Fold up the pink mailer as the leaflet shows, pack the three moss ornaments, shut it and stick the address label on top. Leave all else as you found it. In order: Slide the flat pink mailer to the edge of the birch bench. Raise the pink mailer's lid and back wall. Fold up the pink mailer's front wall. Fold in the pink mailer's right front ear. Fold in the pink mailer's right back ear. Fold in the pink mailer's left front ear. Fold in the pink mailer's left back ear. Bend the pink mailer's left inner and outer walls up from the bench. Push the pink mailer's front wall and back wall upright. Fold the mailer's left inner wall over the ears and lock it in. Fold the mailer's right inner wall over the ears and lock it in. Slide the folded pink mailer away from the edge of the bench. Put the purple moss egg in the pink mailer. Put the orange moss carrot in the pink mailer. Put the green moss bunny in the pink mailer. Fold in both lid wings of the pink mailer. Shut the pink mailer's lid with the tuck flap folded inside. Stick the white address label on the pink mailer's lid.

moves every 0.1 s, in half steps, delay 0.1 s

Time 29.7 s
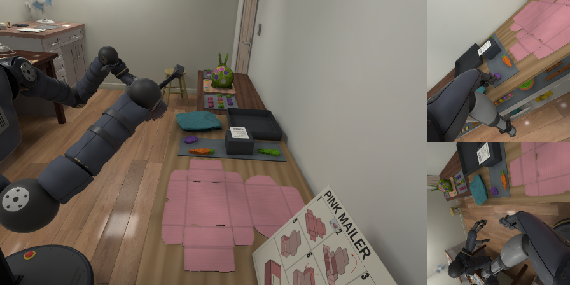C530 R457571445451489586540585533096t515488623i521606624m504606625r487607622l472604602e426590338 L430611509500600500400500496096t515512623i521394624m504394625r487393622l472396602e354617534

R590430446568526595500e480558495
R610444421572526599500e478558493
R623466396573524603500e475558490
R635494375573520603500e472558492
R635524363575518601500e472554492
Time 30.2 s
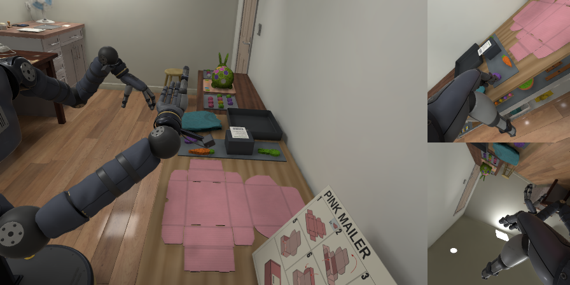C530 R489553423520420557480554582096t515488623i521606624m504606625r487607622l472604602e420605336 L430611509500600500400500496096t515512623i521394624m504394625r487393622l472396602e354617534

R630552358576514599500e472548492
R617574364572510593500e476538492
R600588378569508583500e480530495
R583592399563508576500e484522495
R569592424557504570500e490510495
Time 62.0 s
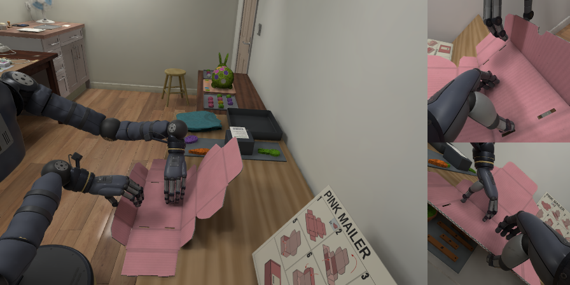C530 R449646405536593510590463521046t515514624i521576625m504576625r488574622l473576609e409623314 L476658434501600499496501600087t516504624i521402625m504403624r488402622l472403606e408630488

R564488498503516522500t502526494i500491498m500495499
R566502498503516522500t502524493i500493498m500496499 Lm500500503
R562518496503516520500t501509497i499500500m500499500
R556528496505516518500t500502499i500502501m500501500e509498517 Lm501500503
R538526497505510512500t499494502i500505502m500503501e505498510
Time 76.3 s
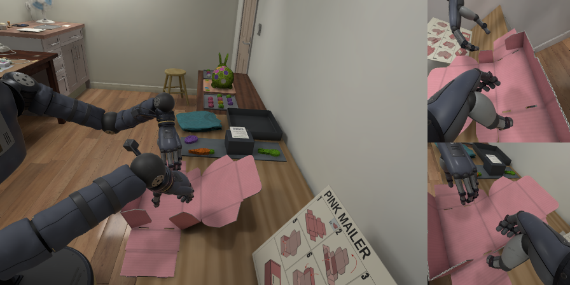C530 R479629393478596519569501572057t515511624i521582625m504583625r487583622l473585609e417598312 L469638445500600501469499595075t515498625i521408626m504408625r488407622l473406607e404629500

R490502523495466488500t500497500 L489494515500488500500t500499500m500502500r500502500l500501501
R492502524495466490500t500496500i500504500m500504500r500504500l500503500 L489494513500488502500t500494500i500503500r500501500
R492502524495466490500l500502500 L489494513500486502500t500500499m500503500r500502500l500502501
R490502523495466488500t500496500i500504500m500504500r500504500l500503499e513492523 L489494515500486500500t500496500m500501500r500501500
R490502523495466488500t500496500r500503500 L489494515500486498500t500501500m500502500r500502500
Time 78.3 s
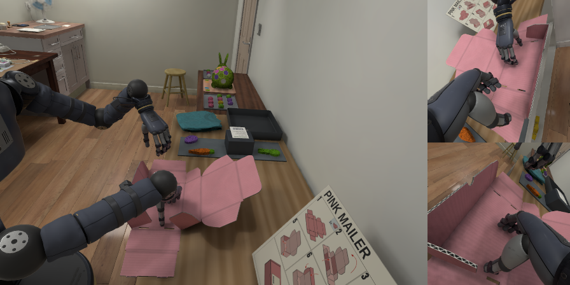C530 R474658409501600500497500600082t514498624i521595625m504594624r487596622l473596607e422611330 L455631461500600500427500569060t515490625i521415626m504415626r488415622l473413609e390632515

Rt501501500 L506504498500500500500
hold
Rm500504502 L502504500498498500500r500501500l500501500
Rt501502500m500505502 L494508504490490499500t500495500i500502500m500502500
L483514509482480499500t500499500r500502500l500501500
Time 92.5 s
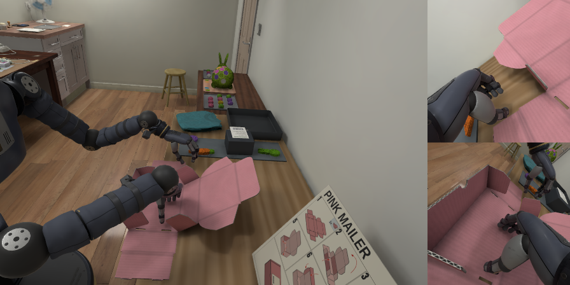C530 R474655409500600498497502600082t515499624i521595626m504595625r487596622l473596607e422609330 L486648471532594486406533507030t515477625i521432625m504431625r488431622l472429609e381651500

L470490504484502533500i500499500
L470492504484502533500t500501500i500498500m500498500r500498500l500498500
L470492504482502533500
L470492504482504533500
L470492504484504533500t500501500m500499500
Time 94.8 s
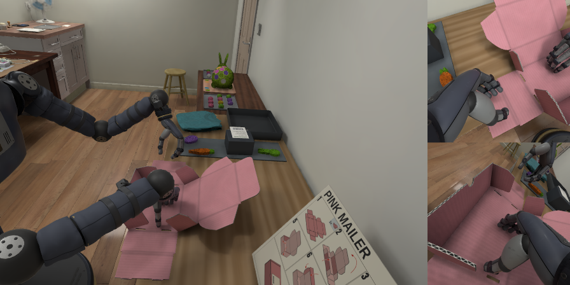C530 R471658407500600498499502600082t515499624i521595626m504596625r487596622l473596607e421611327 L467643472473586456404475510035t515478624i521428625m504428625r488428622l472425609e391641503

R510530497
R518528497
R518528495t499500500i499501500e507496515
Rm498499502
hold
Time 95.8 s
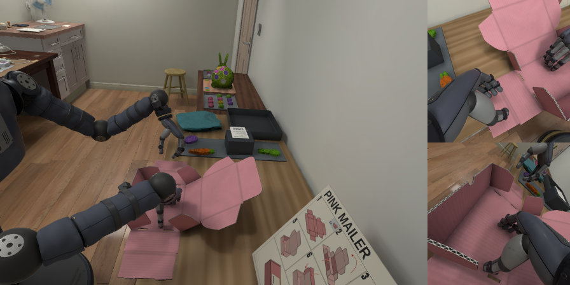C530 R474658407501600501499499600083t516498624i521596626m505596624r487596622l473596607e421611328 L468643472476587458403481515037t515479624i521428625m504428625r488427622l472425609e391641503

Rm498498503 L530502506502526476500i500498500m500498500r500498500
L520504507502524476500i500499500
Rm497498503 L509506511502524476500t500502500i500498500m500498500r500498500l500499500
L499506512504526476500i500499500m500499500
Rm497497502 L491508513504526476500i500498500m500499500l500498500
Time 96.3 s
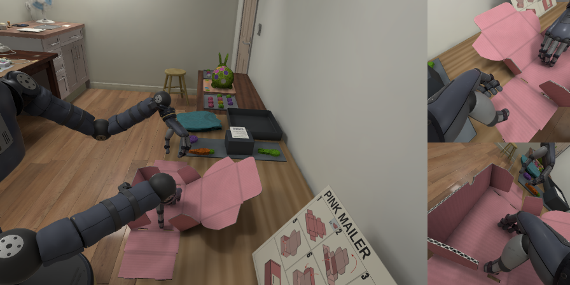C530 R474658407501600501499499600083t514498624i521596626m505596625r487596622l473596607e421611328 L473643474488593464408503539041t515481624i521425625m504425625r488425622l472423609e391640505

R504528494 L483510515502524476500i500499500m500499500r500499500
L477510518502524476500t501502500i500498500m500498500r500498500l501498500
Rt499501501 L475510518502526476500i500499500
L475512516502526476500t500502500i500498500m500498500r500498500l500498500e469518508
L473512518501526478500i500499500
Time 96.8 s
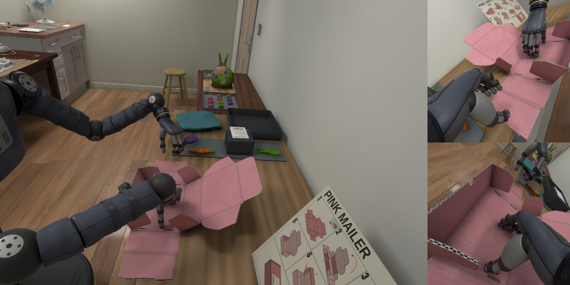C530 R474658407501600501499499600083t514498625i521596626m504596625r487596622l473596607e421611328 L467645479502595468423522560045t515483624i521423625m504423625r488422622l473421609e383644509

L473512518501526478500t500502500i500498500m500498500r500498500l500498500
Rt500501500m497498502 L473510518502526476500m500499500r500499500
L475514516500524476500t500502500m500499500r500499500
Rt500501499 L479522515495524478500l500499500
L485530513489524479500
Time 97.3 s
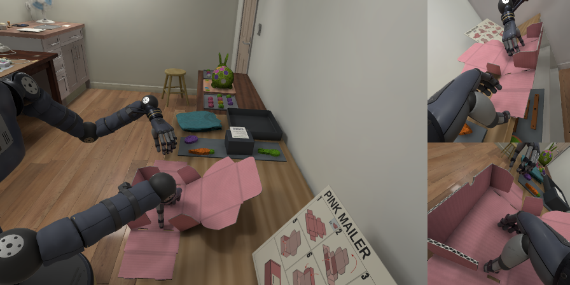C530 R474658407501600501498499600083t514498625i521596626m504596625r487596622l473596607e421611328 L459648484517593467447537576049t515485624i521421625m504421625r488421622l473419609e373648511

L493538510481522485500
Rm496497502 L500544506475518488500
L502548502473518488500
L502546496475516488500
Rt501502500 L506532476482510493500
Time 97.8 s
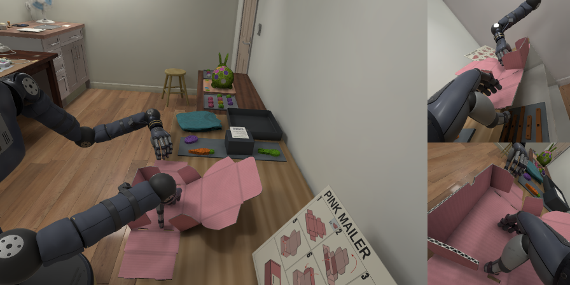C530 R474658407501600502498498600083t514498624i521596626m504596625r487596622l473596607e421611328 L456658484522580445469560574050t515486624i521421625m504421625r488421622l472418609e370652507

L505512456
Rm497498502 L505480456
L506452468504500502500
Rt501501501 L506434476506500502500
L506428476508500503500
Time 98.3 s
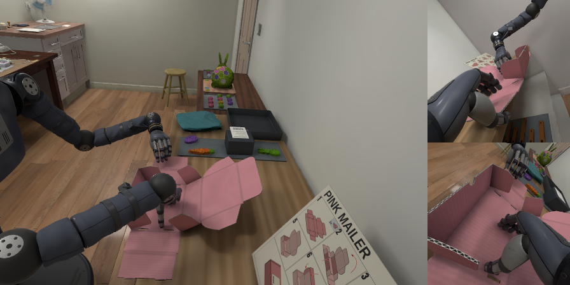C530 R474658407501600502498498600082t514499624i521596626m504595625r487596622l473596607e421611328 L457653475522578441473563573051t515487624i521421625m504421625r488421622l472418609e371655503

Rt501501501 L506428468508500503500
L505430462508500505500
Rt502501500 L505436452508500505500t501498500
Rt502500500 L506444444508500503500
L506452436508500503500
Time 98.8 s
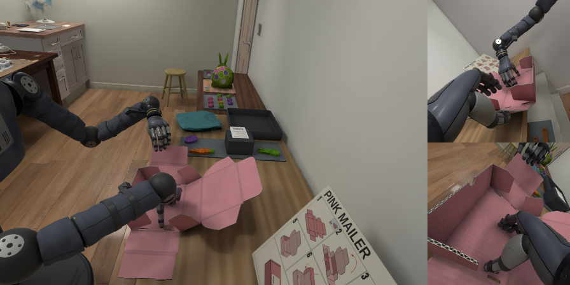C530 R474658407501600501498499600082t515499625i521596626m504595625r487596622l473596607e421611328 L457633465520583448471556578051t515487624i521421625m504421625r488421622l472418609e378650505

L507460430508500505500e536490476
Rm498498501 L505470424506500504500t500497500
L505480420506500502500
L505490420508500503500
L505498424506500502500
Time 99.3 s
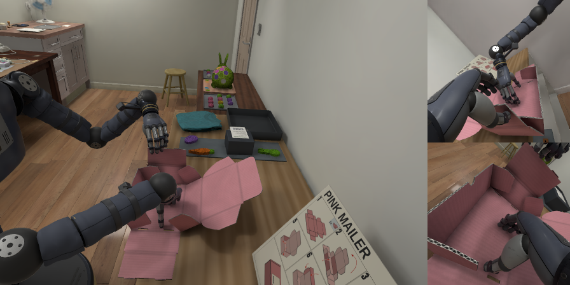C530 R474658407501600501498499600082t515499625i521596626m504595625r487596622l473596607e421611328 L458624445518587454469549582050t515486624i521421625m504421625r488421622l472418609e387647499

Rt501500500 L505502452
L505504492
Rt501499500 L503506544496500500500
L504508584492500499500t501498500
L503520600490500497500e466508534
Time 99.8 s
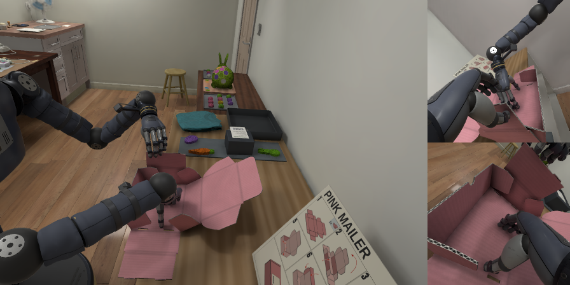C530 R474658407501600501498499600082t515499624i521596626m504596625r487596622l473596607e421611328 L457624443517587454469549582049t515485624i521421625m504421625r488421622l472418609e389647497

Rm498498502 L503534598490500497500
L504550588490500497500
L505558576492500497500t500501500
L505540546
Rm498499503 L505516514500500500500t500502500
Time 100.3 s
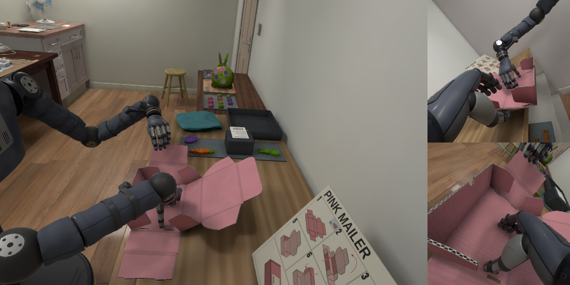C530 R474658407501600501498499600082t515498625i521596626m504595625r487596622l473596607e421611328 L457635467520582447471557577049t515484624i521421625m504421625r488421622l472418609e379650504

Rt501499500 L504504500500500500500
hold
L504498504
Rm497498502 L506474528502498502500
L507446549506492506500t500502500i500498500m500498500r500498500l500498500
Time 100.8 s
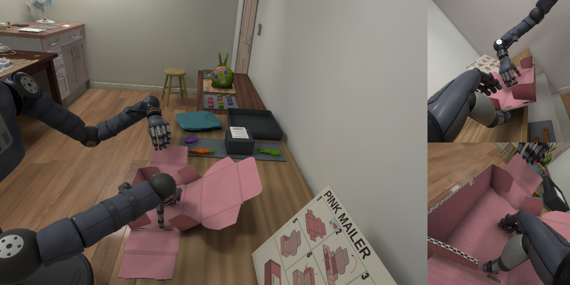C530 R474658407501600502498498600083t516498625i521596626m504596626r487596622l473596607e421611328 L457635468520582446471557577050t515486624i521421625m504421625r488421622l472418609e378650505

L504434528509482511500
L500438494515476515500t500503500i500497500m500497500r500496500l500497500
L494458470517474515500
L487482457517472515500t500503500i500497500m500497500r500497500l500498500
L480504447517472517500e498506496
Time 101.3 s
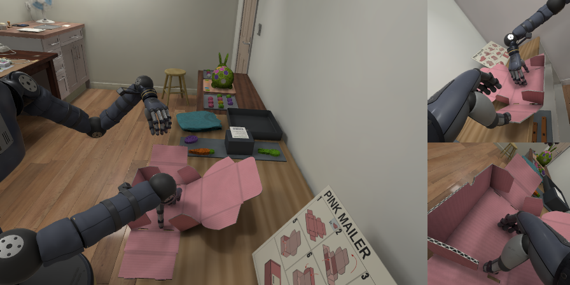C530 R474658407501600502498498600083t516498625i521596626m504596626r487596622l473596607e421611328 L455619470520590461450543575056t515488624i521418625m504418625r488417622l472415609e382642512

Rt500500499 L474518438515472517500t500503500i500497500m500497500r500497500l500497500
Rm497499501 L474526434515472517500
Rt499501500 L478528436517472515500t500503500i500497500m500497500r500497500l500497500
L486530437517472515500
L494534435517472517500t500503500i500497500m500497500r500497500l500498499
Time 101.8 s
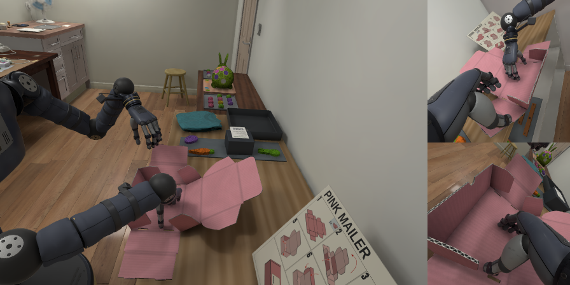C530 R474658407501600502498499600083t515497624i521596626m504596625r487596622l473596607e421611328 L448625454514597481426523563063t515492624i521414625m504414625r488413622l472410609e383643510

L503536432517472517500
L509540432515472517500t500503500i500497500m500497500r500497500l500497499
Rm498498502 L510546439515474515500
L510552447515476513500
L508566466509486509500
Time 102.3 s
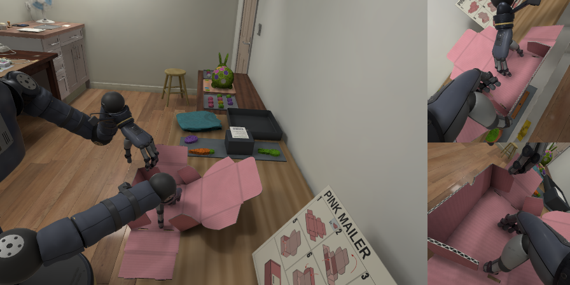C530 R474658407501600501498499600083t515498624i521596626m504596625r487596622l473596607e421611328 L447635437501600498410502543070t515495624i521411625m504410625r488410622l472409609e393643498

L507574488
Rt499501500 L514572501
L524560502
L536544500
L542532501
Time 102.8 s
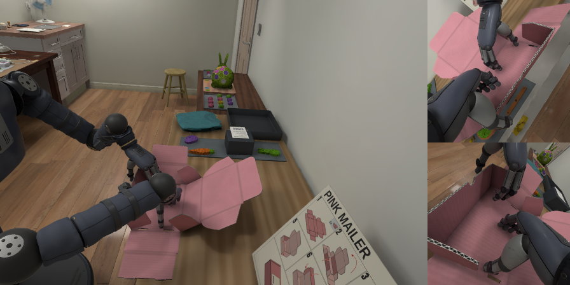C530 R474658407501600501499499600083t515498624i521596626m504596625r487596622l473596607e421611328 L451653434498600501408498540071t515496624i521411625m504410625r488410622l472409608e388648496

L536526500
L526528500
L516532501
R504524494 L508532501
R504502494 L502528502
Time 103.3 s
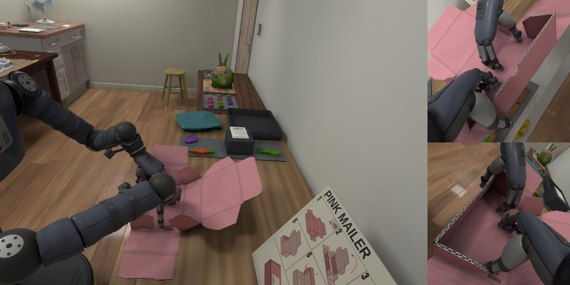C530 R474658407501600501499499600083t515498624i521596626m504596625r487596622l473596607e421611328 L457658434500600500408500540070t515496624i521411625m504412625r488410622l472408608e388649495

R506474496m499497502 L502528502
R508438499t500499500 Li500498500m500497501
R504416500m502500499 Lm500495501
R502446500m502502498 Li500496500
R504486500 Lm500495501
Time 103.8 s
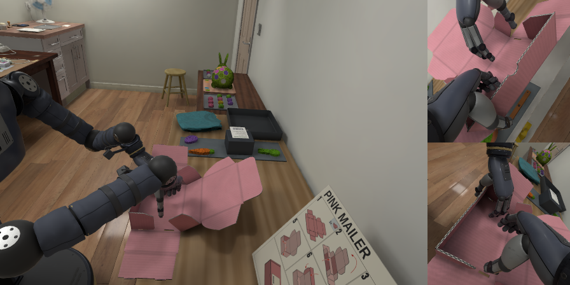C530 R474644406500600498499502600082t514498624i521596626m503594627r487596622l473596607e422605327 L457659434502600499408502540070t515496624i521412625m504413624r488410622l472408608e387649496

Li499497501m500494502
R506504500 Li499496501
hold
Lm500494502
R506504500
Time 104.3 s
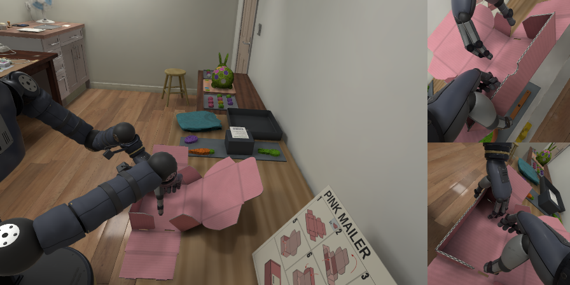C530 R474644406500600498499502600083t514498624i521596626m504596625r487596622l473596607e423604327 L457658434503600499408503540071t515496624i521410626m504411625r488410622l472408608e386649496

R510506501
Li500497499
R506506500
Lm501494502
hold
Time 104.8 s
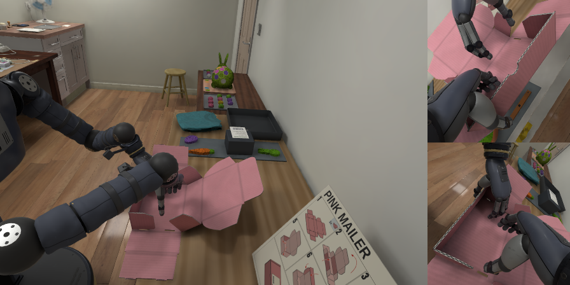C530 R474644406500600498499502600083t514498624i521596626m504596625r487596622l473596607e423604328 L458659434503600499408503540072t515496624i521408625m504411625r488410622l472408608e386649496

R504498498 Li500502500
R505468480502504504500e499478484 Lm500493502
R507438462503508508500
R509446455507516515500 Lm500492502
R509474458509522523500 Li500502500
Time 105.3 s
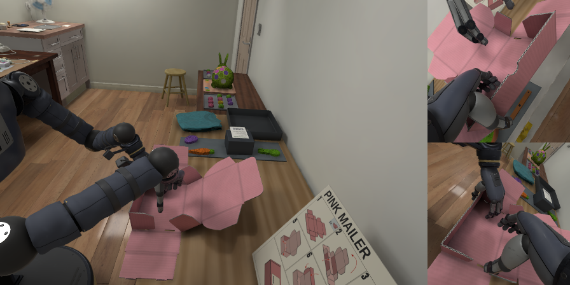C530 R475635401496600500504500600083t514498624i521596626m504596625r487596622l473596607e422600325 L458659434503600500408503540072t515496624i521409625m504411625r488410622l472408608e387649496

R511492463510524527500
R512498467510524527500t501499500i500501500m500501500r500501500l500502499 Lm499492503
R512502467510524525500
R510502469510526525500
R510504467510526525500 Lm499491503
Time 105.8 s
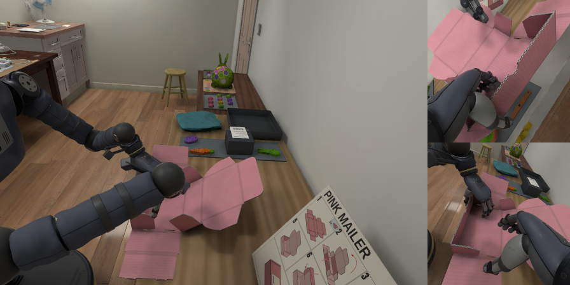C530 R476632391474596513528494596085t515497624i521597626m504596625r487597622l473596606e420601319 L458658434503600500408503540071t515496624i521411625m504411625r488410622l472408608e387649496

R510504469510524525500m500501500r500501500 Lt500499501
R510504467510524525500
R510504467510526527500 Li500499500
R510504467510526527500 Lt500499500m499490502
R510504469510524525500t500499500i500501500m500501500l499502499e487502479 Lt500502500i500502501m500495502r500503500l500502501
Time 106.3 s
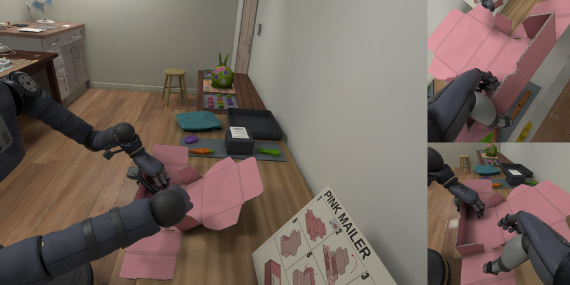C530 R476632383459586529549495587085t515497624i521597626m504597625r487598622l473596606e417604314 L458658434503600500408503540071t515496625i521411625m504411625r488410622l472408608e387649496

R510504469510524525500 Lt500498500i500505501m500500501r500507500l500506501
R512504469510526525500 Lt500493500i500507500m500503500
R512506471508526525500 Lt501487500i500509500m500504500
R512506473510524525500t500499500i500501500m500501500r500502500l500503499 Li500508500
R514508475510524525500 Lt500496499m500504500r500503500l500503500
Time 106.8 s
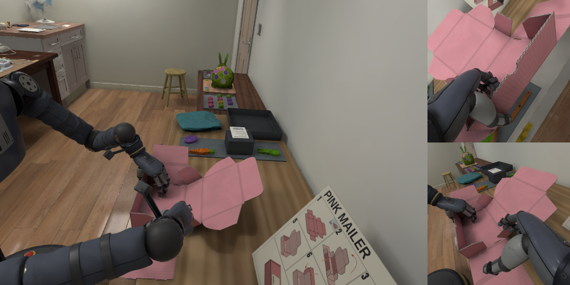C530 R478631375449570550571502570087t515496624i521598625m504598625r487598622l473596607e413606308 L458658434503600499408503540061t515489625i521413625m504413625r488416622l472415609e387649496

R516508477510526525500 Lt500498499i500508500m500505500r500505500l500505500
R517508481510524525500 Lt500500499r500505500
R519510481510524525500m500501500l500501500 Lr500504500l500504500
R521510485510526525500 Lt499501500i500507500
R521510487510526525500 Lt499501500i500506500m500504501
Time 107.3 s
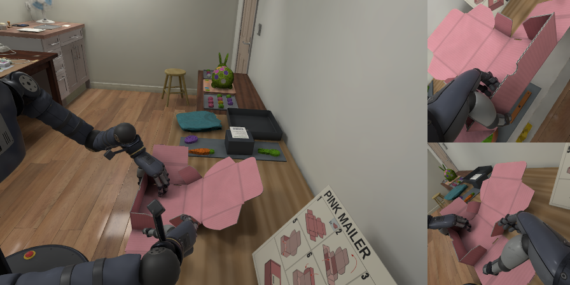C530 R482632369448551569584514552090t515495624i521599625m504599625r487599622l472599605e410609306 L458659434503600499408503540061t516490624i521414625m504414624r488422622l472420610e387649496

R523512489510524525500 Lt499501500
R527512492510524525500t500499500i500501500r500501500l499502499 Lt499501500i500505500
R528514494508524525500 Lt500501500
R528516496508526525500t500499500i500501500m500501500l499503499 Lt500501500
R528516496510526525500e500502500 Lt500501500
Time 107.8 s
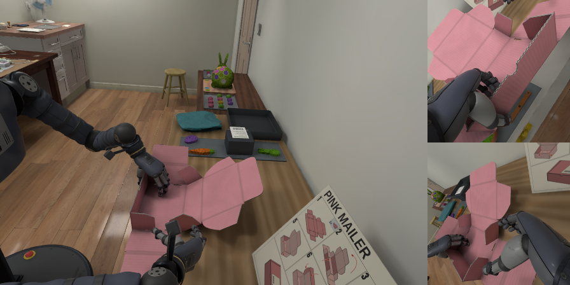C530 R489635367457533584589531533091t515494624i521600625m504599625r487600622l472598606e410611306 L458659434503600499408503540063t515491624i521414625m504414624r488422622l472421610e387649496

R528514496510524525500l500502499
R528512496510526525500
R528514498510526525500t500499500i500501500m500501500r500501500 Lm500503501
R528514498510526525500 Lt500501500
R528514498510524525500
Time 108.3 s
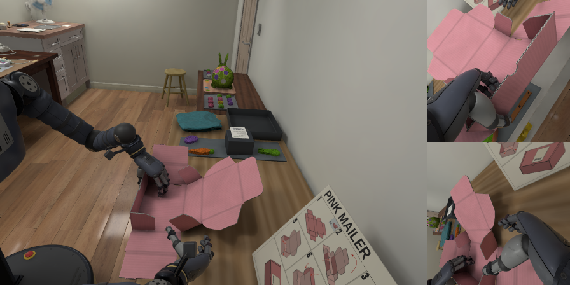C530 R497637366473515595585550516093t515493624i521601625m504601625r487601622l472601604e409613307 L458659434503600499408503540063t515492624i521414625m504414624r488422622l472421610e387649496

R526514498510524525500
R526514498510526525500m500501500r500501500l500501500
R526514498508526525500
R526512498509524523500
R516506499505514514500
